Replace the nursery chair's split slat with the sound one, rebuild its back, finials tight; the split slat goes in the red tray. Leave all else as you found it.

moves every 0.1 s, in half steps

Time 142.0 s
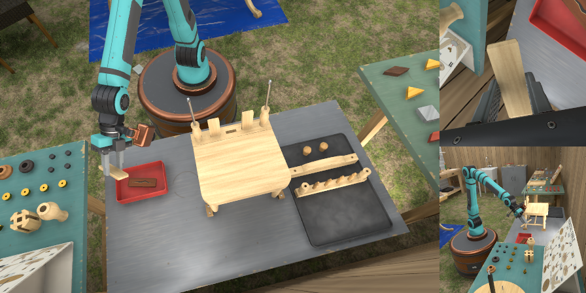C562 R407687334483572433557563553035

R517460571466524480500
R531464567464522478500
R544466564463520477500
R561470560463516477500
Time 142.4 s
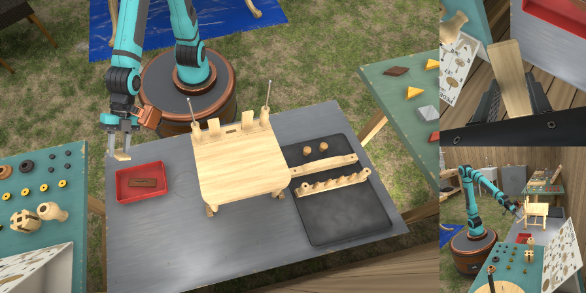C562 R413681345482559421571563531035

R570474555464512475500
R581478552466508474500
R587478547466504472500
R596478547467500469500
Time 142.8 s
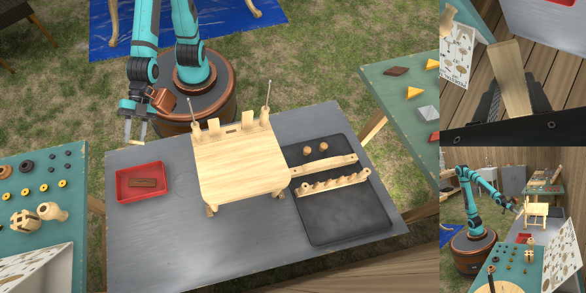C562 R426678353486544411581556515035

R601478550469494466500
R603478552469492466500
R605478552470490465500
R606480550471488464500
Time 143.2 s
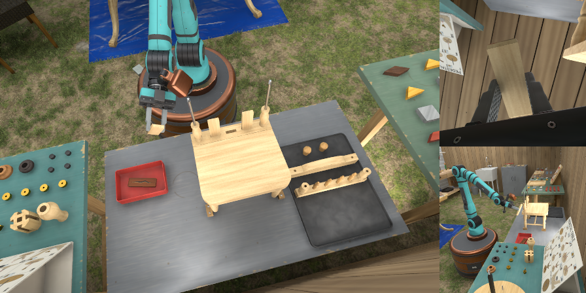C562 R444674362497528404591541509035

R606480548473486463500
R607482545474484462500
R608484543477484461500
R609486539480482460500
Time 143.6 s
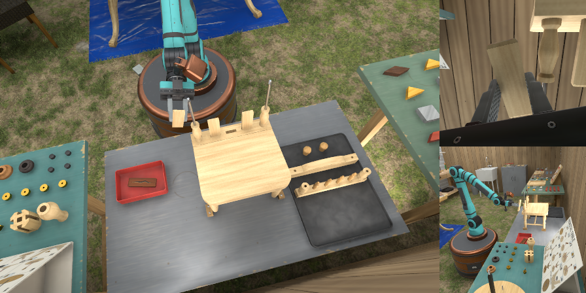C562 R463671370510513401597521512035

R611488535481482459500
R616490530486482464500
R622494528488484472500
R623500519493488483500
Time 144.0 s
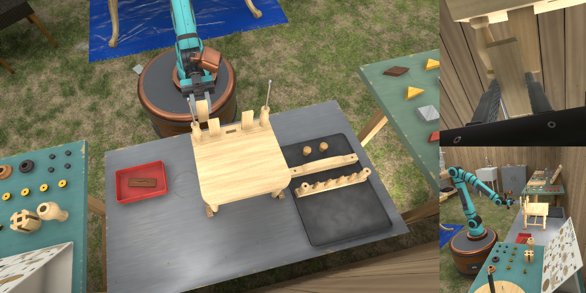C562 R483670375520501402598502520035

R622508505
R603518486
R580524467
R550524461500500500500
